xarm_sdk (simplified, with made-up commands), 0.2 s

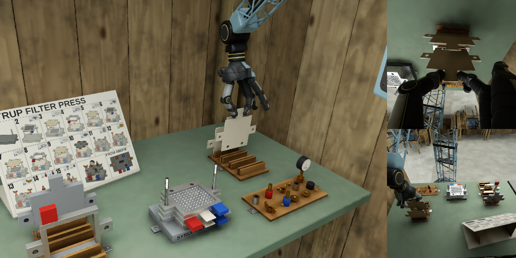R 873 169 1064, -23 -11 -97, 40 -91 0, 25, tips 0 -26 175, 30 103 173, 0 22 177, -30 103 172. Base. Camera -208 553 1481, 90 -18 -40, -17 -98 6
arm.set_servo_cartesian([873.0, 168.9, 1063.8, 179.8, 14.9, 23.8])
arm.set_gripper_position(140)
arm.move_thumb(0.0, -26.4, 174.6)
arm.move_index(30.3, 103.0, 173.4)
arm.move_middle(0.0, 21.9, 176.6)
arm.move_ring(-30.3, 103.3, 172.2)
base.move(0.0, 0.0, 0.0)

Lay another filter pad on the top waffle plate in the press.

arm.set_servo_cartesian([870.9, 168.9, 1121.6, 179.8, 14.9, 23.8])
arm.set_gripper_position(58)
arm.move_thumb(0.0, -1.2, 164.7)
arm.move_index(30.3, 108.2, 170.2)
arm.move_middle(0.0, -15.5, 158.4)
arm.move_ring(-30.3, 97.9, 175.6)
base.move(-0.1, 0.0, 0.0)
